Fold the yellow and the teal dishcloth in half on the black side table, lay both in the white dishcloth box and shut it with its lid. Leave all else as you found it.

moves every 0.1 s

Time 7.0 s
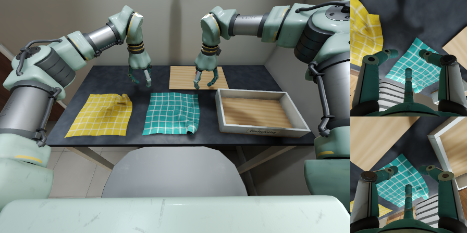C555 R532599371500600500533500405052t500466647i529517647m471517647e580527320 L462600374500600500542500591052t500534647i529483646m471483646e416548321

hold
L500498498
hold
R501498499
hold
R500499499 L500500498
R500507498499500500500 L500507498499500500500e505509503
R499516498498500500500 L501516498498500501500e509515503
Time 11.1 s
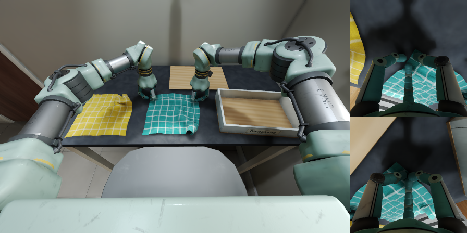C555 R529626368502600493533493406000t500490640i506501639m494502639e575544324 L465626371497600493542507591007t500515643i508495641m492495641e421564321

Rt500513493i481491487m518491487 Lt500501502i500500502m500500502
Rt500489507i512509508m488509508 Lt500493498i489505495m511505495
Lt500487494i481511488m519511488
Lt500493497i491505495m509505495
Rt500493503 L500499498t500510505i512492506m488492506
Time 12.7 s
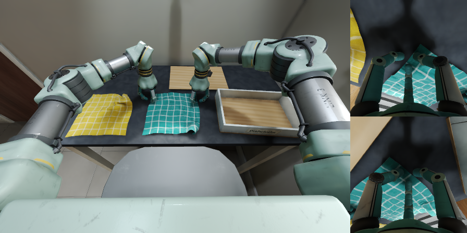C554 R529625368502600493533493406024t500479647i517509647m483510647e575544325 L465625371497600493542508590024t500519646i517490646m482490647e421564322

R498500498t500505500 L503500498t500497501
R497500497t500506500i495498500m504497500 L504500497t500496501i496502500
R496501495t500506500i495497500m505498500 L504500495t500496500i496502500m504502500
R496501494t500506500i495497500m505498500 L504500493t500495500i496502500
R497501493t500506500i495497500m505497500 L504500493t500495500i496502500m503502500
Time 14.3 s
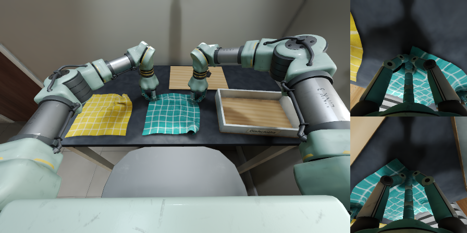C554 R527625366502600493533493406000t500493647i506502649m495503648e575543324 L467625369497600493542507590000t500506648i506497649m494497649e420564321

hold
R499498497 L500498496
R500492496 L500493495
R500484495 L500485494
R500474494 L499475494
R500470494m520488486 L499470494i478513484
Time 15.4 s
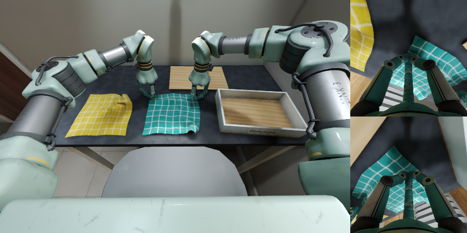C555 R527614364502600493533493406000t500494648i506504649m494504648e577536323 L467615366497600493542508590000t500506648i506496649m494496649e418557321

Rt500506497i493496495m507495496
Rt500503498i495498497m504497498 Lt500496498i495503497m505503497
Rm505496497 Lt500495498i494504497m506504497
Rt500504498i494497497
Ri494497496m506496496 Lm506504497
Lt500496498m505504497
Li495503497m505503497
Rt500505497i493496496m507495496
hold
Lt500495498i494504497m506504497
Lt500496498m505503497
Rm506496496 Li494503497
Li495503497
Ri493497496
Li494504497
Rt500504498 Lm506504497
hold
Lm505503497
Rm506496497 Li495503497
hold
hold
Lm506503497
Li494503497
hold
hold
hold
Ri494497497
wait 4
R501499501t500503498m505496497 L499499499
R502499503500499500500t500497499i499501498m500499498 L498499500500499500500t500502499i500500498m500501498
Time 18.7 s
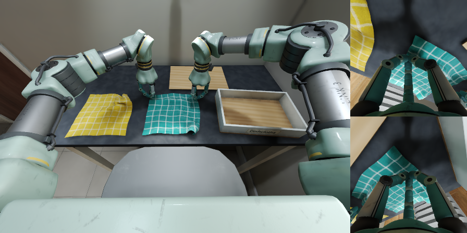C555 R527614364502600493533493406000t500493647i507504648m494505648e577536323 L467614366497600493542508590000t500507648i506495648m494495648e418557321

R503500505500498500500t500484501i512508500m487506500 L497500501500498500500t500515500i512493499m488494500
R504501507500497500500t500474500i522514500m477512500 L496501502500497500500t500523499i521488499m479488499
R506502509500496500500t500476500i522513500m478513500 L496502502500496500500t500524499i521488499m479488499
R507503510500496500500 L495503502500496500500m486492499
R507503510500496500500t500495499i506503499m494504499 L495503502500496500500t500506500
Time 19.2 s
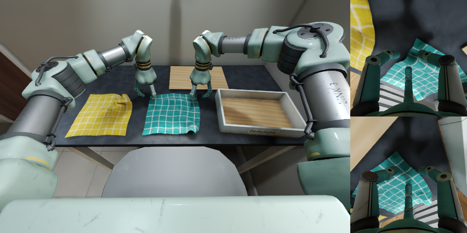C555 R529615367502600493536492407051t500466647i528518647m472517647e576537323 L465615367497600492539508592048t500533647i527484646m473484646e418558321

R506502509500496500500t500499500 L495502502500496500500t500501500i502499500
R505501508 L496501502
R504501506500497500500t500501500i500499500 L497501501501497500500
Rm500499500
Rt500501500m501499500
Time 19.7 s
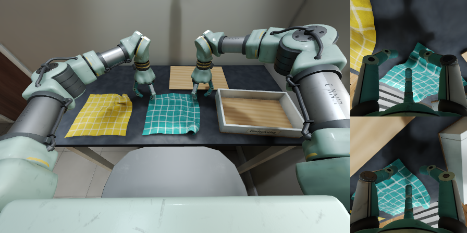C555 R531617370502600492540492409054t500465646i530518647m470518646e575538324 L464616369498600493535508594052t500534647i529483646m470483646e417559321

hold
hold
hold
R500508499 L500508499
R500517499 L500517499
R500524499 L500524499
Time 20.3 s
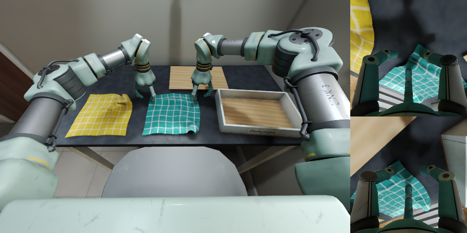C554 R531620370502600492541492409052t500466647i530517647m471517646e575540324 L464620369498600493534508594052t500534647i529483646m470483646e417560321

R500523499 L500524499
R500519499 L500519499
R500515499 L500515498500500500500
hold
R501506498 L499506498
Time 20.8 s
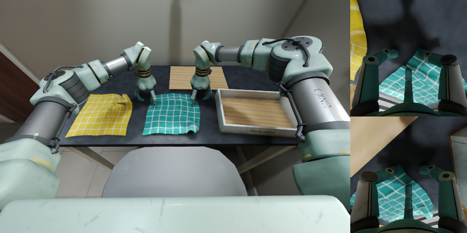C554 R530625371502600493541493409051t500467646i530517647m471517646e574544325 L464625369498600494534506594052t500533646i529483646m470483646e418564321

hold
R501505498499500499500t500498501 Lt500501501
hold
Rt500497502
R501505497t500501501i497498500m503498500 L500505497t500498501i497502500m503502500
R500505496t500510501i490494500m510494500 L501506496t500490501i490506500m510506500
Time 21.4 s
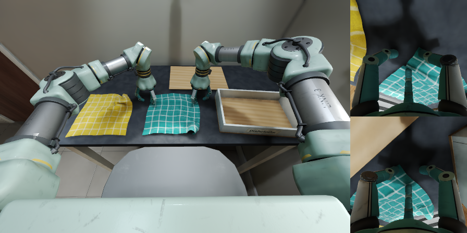C554 R530625372502600494541494409050t500468646i529517647m471516646e574544325 L464625370498600495534506594050t500532646i528483646m471483646e418565321

R499506494t500510501i490494500 L502506494t500490501i490506500
R498506492t500501500i498499500m502499500 L503506492t500499500i494504500
R498507489t500513495i487492494m512493494 L503507489t500485494i485509493m515509493
R497507488t500526489i473484484m526485484 L504507489t500472487i473516482m528516482
R497506489t500536482i464479472m536480473 L504506490t500464482i467519473m534519473
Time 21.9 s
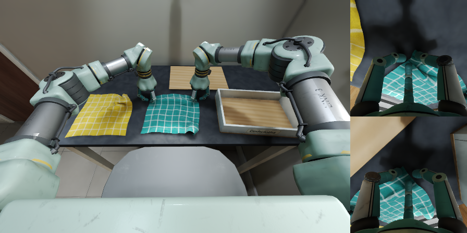C554 R530626370502600495540494409012t500481643i510506641m490506641e575544325 L465626368498600494534506594007t500517642i507496640m492495640e417565320

R498503492t500525486i475485479m526485480 L503502493t500476487i477513481m523513481
R497499494t500515492i480491486m520491487 L503500493t500482490i480511485m520511485
Rt500511494i484493490m516493491 Lt500484492i482511487m519511487
Rt500509496i486494493m513494494 Lt500485493i483510489m517510489
Rt500508498i489496496m510496497 Lt500486494i486508493m514507492
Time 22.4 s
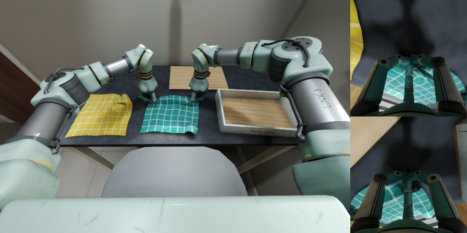C554 R529627368503600493540493409000t500491641i506501639m495501639e574544325 L466626367498600494534507594000t500512643i505498639m494498639e418565320

Rt500506500i493498499m507498500 L502502496t500490497i492504498m509504497
R499501497t500503501i495500501m504500501 Lt500494499i496502500m505502500
Rt500502501i497500501m503500501 Lt500496500i498501501m502501501
Rt500500501i498500501m501500501 Lt500498500i500500501m501500501
Rt500499501i499500500m500500501 Lt500500501i501499501m499500501
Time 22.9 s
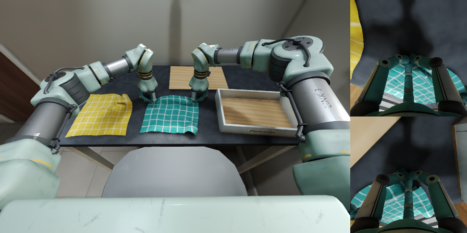C554 R529626368503600493540493409000t500492644i507504645m493504644e574544325 L466626367498600494534507594001t500510644i506497643m493496644e418565320

Rt500498501i500500501 Lt500501501i501499501m499499501
Rt500497502m499500501 Lt500502501i502499501m498499501
Ri501500500 Li502499502m498499502
Ri501500500m499501501
R499500498t500494502i503502501m496502501 L501502497t500499500i496502498m502501499
R499496498t500487503i509505502m490506502 L501500498t500494498i490505494m507504496
R500491499t500481503i515508501m484509502 L500498499t500491496i487507491m511506493
R500486500t500482503i514508501m485508502 L500495499i489506493
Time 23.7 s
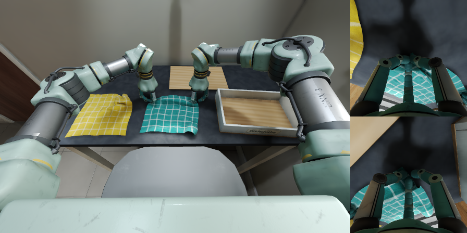C554 R529625368503600493540492409018t500484645i515509646m485509646e574544325 L466626367498600493534507594000t500509644i505498643m494496644e418565320

R501482499t500485501 L500491499
R500480498t500494500 L500488499
R500480496t500499500 L500484499t500492496
R500481494t500502500 L500483499
R500482493 L500483500
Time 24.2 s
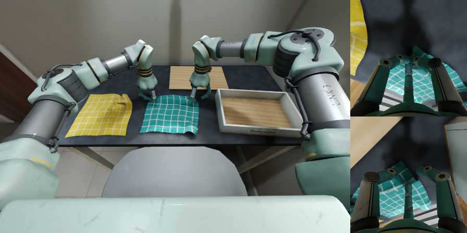C555 R529619367503600493541492409040t500471647i524514647m476514647e575539324 L466622367498600493534508594000t500509644i505499643m493497643e418562320

R500483493 L500484500e504496502
R500487495 L500488499t500500502i502498504m499499503e503498501
hold
R500496498 Lt500498501i500499503m501500502
Lt500495500i497501500m504502500
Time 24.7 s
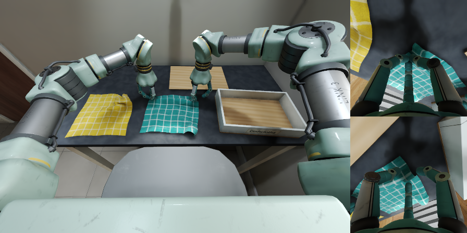C555 R529615366503600493541492409040t500472647i524514647m476514647e577536323 L466618367498600493534508594002t500509647i507496647m492495647e418561321

L500498499t500495500i497502500
Lt500496498i495503497m505503497
Lt500495498i493504497m506504497
Rt500499500i501501500m499501500 Lm506504497
R500499498t500495500i505503500m496503500 Lt500500499i498502498m502501498
R500499497501500500500 L499498498501500500500t500512500i510495500m491495500
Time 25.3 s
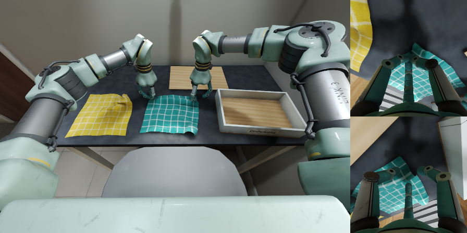C555 R529615366503600493541492409046t500469647i527515647m474516647e577536323 L466618367498600493534508594000t500509647i506497647m493496647e418561321

R500499496i503502500 Lt500520499i520488499m481489499
R500500496502500500500 L498498497t500522500i521487500m480488500
R499500495 L498498497502500500500
R499501494502500500500 L498497497
R499501493502500500500 L498497496503500501500
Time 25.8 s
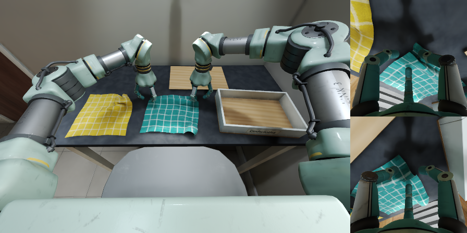C555 R528615364503600495541494409050t500467647i528516647m472517647e578536323 L465618366498600495534506594049t500533647i528484647m472484647e416561320

R500501493503500500500 L497497496
R500501493 L497497496503500501500
R500501493503500500500 L497497496
R500501493 L498497497502500500500
R499501494502500499500 L498497497502500500500
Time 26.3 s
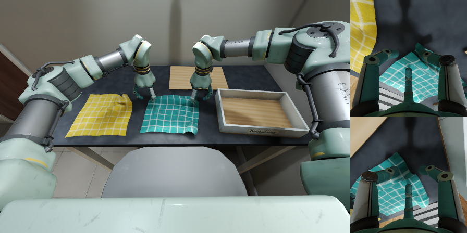C555 R528616362503600498541497409050t500467647i528516647m472517647e580536322 L464617365497600498534503594050t500533647i528483647m472484647e414561319

R500500495 L498498497
R500500496502500499500 L498498497
R500504496 L499503497501500500500
R500511497 L499509498
R500517498 L500516499
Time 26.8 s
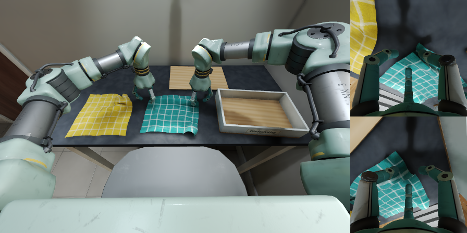C554 R528618361504600500541498409050t500467647i528516647m472517647e581536322 L464618365497600499534502594050t500533647i528483647m472484647e413562319

R500520499 L500519499
R500518499 L500518499
R500515499 L500515499
R500510498 L500510499
hold
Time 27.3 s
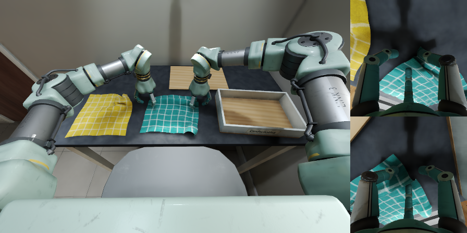C555 R528625361504600500541498409050t500467647i528516647m472517647e580541323 L464625365497600499534502594050t500533647i528483647m472484647e413566318

hold
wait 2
R499499500t500505500i495497500m505497500 L502499498t500494500i495503500m504503500
R498499502 L503499497
R497499503t500505500i495497500 L504499496t500494500m504502500
Rt500505500i495497500m505496500 Lt500493499i495503500m505502500
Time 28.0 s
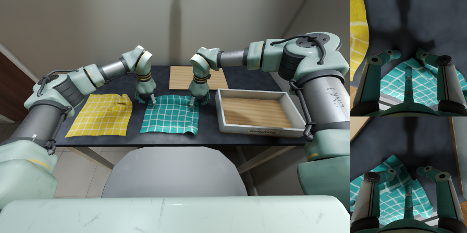C554 R528625362504600500541498409040t500472647i524514647m476515647e579542323 L464625365497600499534502594040t500527647i524486647m475486647e413566318

R498499502t500505500i495497500m505496500 L503499497t500494500i495503500m504502500
R498499501t500505500i495497500m505496500 L503499497t500494500i495503500m504503500
R498499501t500505500i495497500m506496499 L503499497t500495500i495503500m504503500
R498499502t500505500i495497500m506496499 L503499497t500494500i495503500m504503500
Rt500505500i495497500m505496500 Lt500494500i495503500m505502500
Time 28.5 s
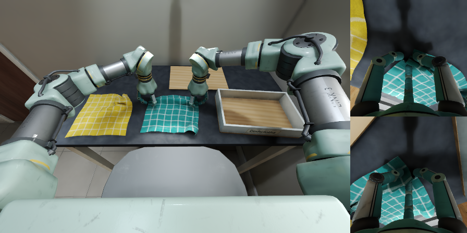C554 R527625363504600500541498409024t500480647i517510647m482511647e578542323 L465625364497600499534502594024t500518647i517490647m481489647e414566318

R498499502t500505500i495497500m505497500 L503499497t500494500i495503500m505502500
Rt500505500i495497500m505497500 Lt500494500i495503500m505503500
R498499502t500505500i495497499m506496499 L503499497t500494500i495503500m505503500
R498499501t500505500i494497499m506496499 L503499497t500493499i495503499m505503499
R498499502t500505500i495497500m506496499 L503499497t500493499i494503499m505503499
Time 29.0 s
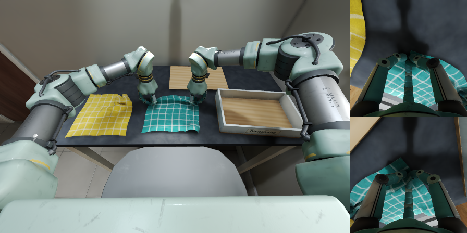C554 R526625364504600500541498409008t500488647i509506647m489507647e577542324 L466625363497600499534502594009t500510648i510494647m487493647e414566319

Rt500505500i496497500m505496499 L503499497t500493499i494503499m505503499
R498499501t500505500i495497500m505496500 Lt500493499i495503500m505503500
R499499501t500506499i494497499m506496499 Lt500498498i495503499m506504499
Rt500508499i495497499m502498499 L502500498i494504499m502502499
Rt500504498i495497497m504496497 Lt500499498i493505498
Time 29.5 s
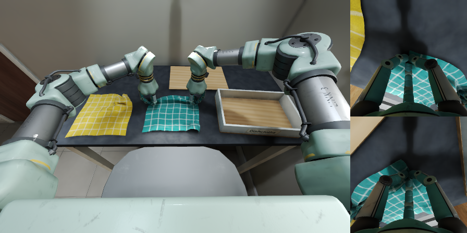C554 R526625365504600500541498409003t500491649i508505649m491507649e576542324 L467625363497600499534502594003t500508648i507496648m489493648e414566319

Rt500509495i488493493m512492493 L501500499t500491497i491505495m510506495
Rt500514492i482488488m518488489 Lt500486494i486508490m516509491
Rt500517490i478487485m522486486 Lt500483491i482510486m520512487
hold
Rt500517491
hold
R500499498 L499499499
R500494497 L499494498
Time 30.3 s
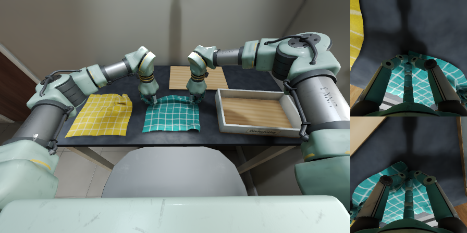C554 R525625365504600500541498409002t500492648i507504648m492506648e576542324 L467625363497600499534502594000t500505647i505496648m490493648e414566319

R500488496 L499488497
R500478495 L500479495
R500471494 L500472494
R500471494 L500470494
R501475494 L500474495
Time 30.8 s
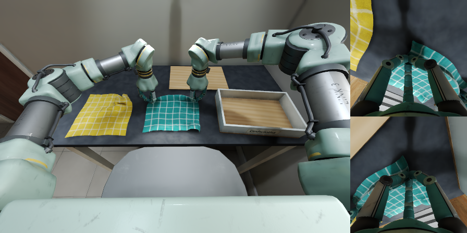C554 R525617363504600500541499409002t500492648i507504648m492506648e577537323 L467617361497600499534502594000t500505647i505496648m490493648e413562319

R501483496 L500483497
L500491498
hold
hold
L500498498
hold
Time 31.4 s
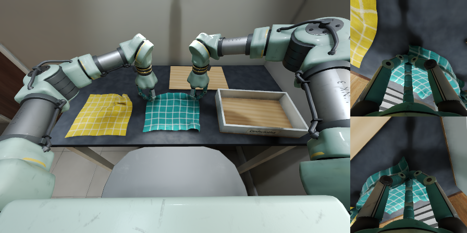C555 R526614362504600500541498409002t500492648i507504648m492506648e578535322 L467614361497600499534502594000t500505647i505496648m490493648e413559319

R500497499 L500497499
R500491501499500500500 L500491501
R500482504 L500482504499500500500
R500469508497500501500 L500468508497500500500
R500457511496500501500 L500456512496500499500
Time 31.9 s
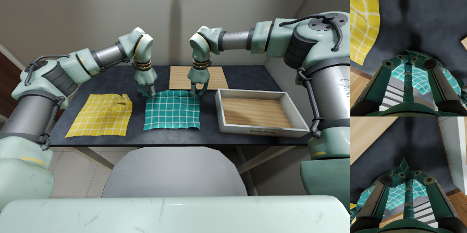C555 R526609364504600498540497409002t500492648i507504648m492506648e577532322 L467609362497600498534503594000t500505647i505496648m490493648e414556320

R500447514496501501500 L500446516496501499500e520463508
R499441517496501501500 L500442519496501499500e523459507
R499440521497501500500 L500440522e530458508
R499440523 L500440525498501500500
R500444525499501500500 L500443527
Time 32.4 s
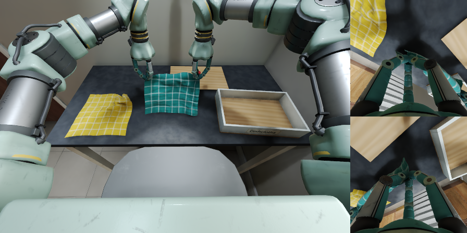C555 R525587372503600493540493408002t500492648i507504648m492506648e570522321 L467587371497600493535508593000t500505647i505496648m490493648e421540322

R500447525 L500447527
R500456521 L500456523500501500500
R500466516 L500466518
R499478509500500500500 L500478510
hold
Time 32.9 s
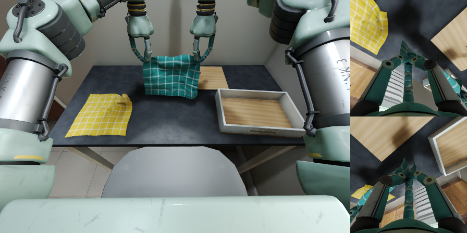C555 R525573379503600493539493408002t500492648i507504648m492506648e557516321 L467573379498600492536508593000t500505647i505496648m490493648e435527322

hold
R500498498
hold
hold
hold
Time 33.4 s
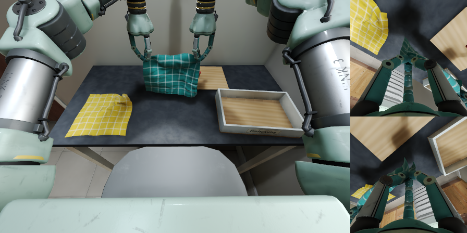C555 R525572380503600493539492408002t500492648i507504648m492506648e556516321 L467572379497600493536508593000t500505647i505496648m490493648e436526322

L500499498
R502500497 L500500498
hold
hold
hold
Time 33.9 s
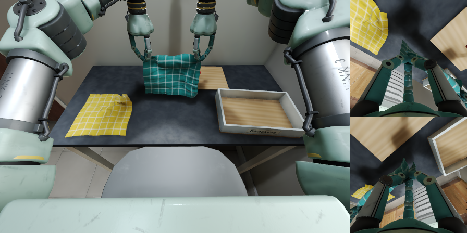C555 R526572380503600493539492408002t500492648i507504648m492506648e557516321 L467572379497600493536508593000t500505647i505496648m490493648e436527322

L500499497
hold
hold
hold
hold
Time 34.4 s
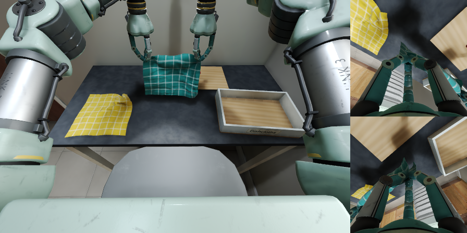C555 R526572380503600493539492408002t500492648i507504648m492506648e557516321 L467572379497600493536508593000t500505647i505496648m490493648e435527322

hold
hold
hold
hold
hold
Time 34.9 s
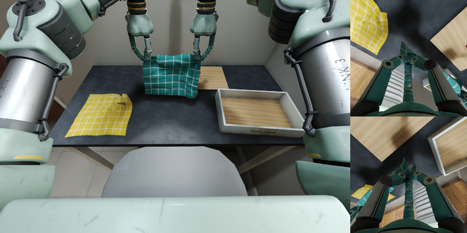C555 R526572380503600493539492408002t500492648i507504648m492506648e557516321 L467572379497600493536508593000t500505647i505496648m490493648e435527322

hold
hold
hold
hold
hold
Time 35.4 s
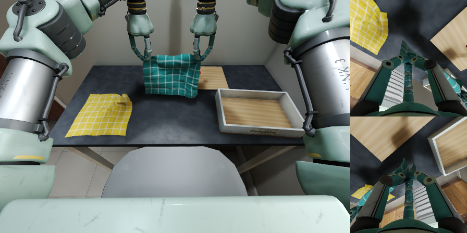C555 R526572380503600493539492408002t500492648i507504648m492506648e557516321 L467572379497600493536508593000t500505647i505496648m490493648e435527322

hold
hold
hold
R500508495 L500508495
R500518491 L500518491
R500532484 L500531485
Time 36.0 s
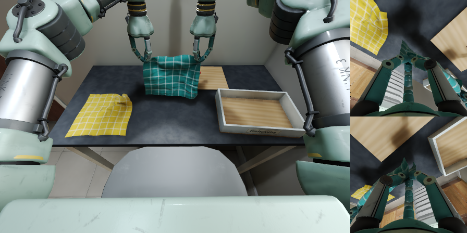C555 R525574379503600493539492408002t500492648i507504648m492506648e558517321 L467574378497600493536508593000t500505647i505496648m490493648e434528322

R500539477 L500539477500500499500
R500538466 L500538466
R500532455 L500532455
R500527448 L500526448e462531494
R500524445500501501500 L500525445
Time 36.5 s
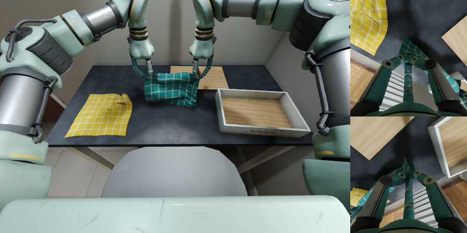C555 R525588367503600493539492408002t500492648i507504648m492506648e573520320 L467588366498600493536507593000t500505647i505496648m490493648e419539321

R500527446 L500527446
R500530448 L501530448
R501533449 L501532450
R501534449 L501534450
R501534450 L500534450
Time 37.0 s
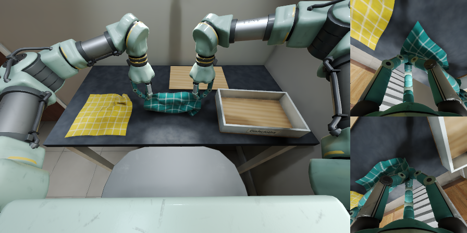C554 R526600347502600493538493408002t500492648i507504648m492506648e585525318 L468600346498600493536507593000t500505647i505496648m490493648e408552317

R501532451 L500533451
R500528457 L500528457e489531491
R500522467 L500522467
R500511486 L500511486
R500501506 L500501506
